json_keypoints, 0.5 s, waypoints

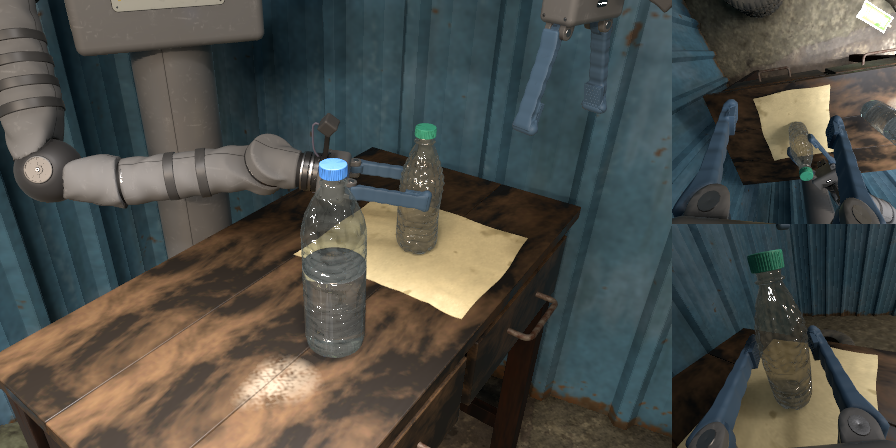R 414 313 113, 47 88 -12, 88 -47 -1, 65. L 562 430 270, 0 0 -100, 21 -98 0, 124. Camera 1129 -103 531, -80 31 -51, 36 93 -1
{"right": {"points": [358.5, 207.9, 126.7, 377.2, 333.0, 112.9, 451.7, 293.2, 112.1]}, "left": {"points": [561.7, 430.1, 390.2, 577.2, 359.7, 270.2, 546.3, 500.4, 270.2]}}

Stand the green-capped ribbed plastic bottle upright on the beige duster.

{"right": {"points": [358.4, 207.9, 126.7, 363.8, 340.0, 113.1, 464.9, 286.1, 112.0]}, "left": {"points": [561.7, 430.1, 390.3, 577.2, 359.7, 270.3, 546.3, 500.4, 270.3]}}
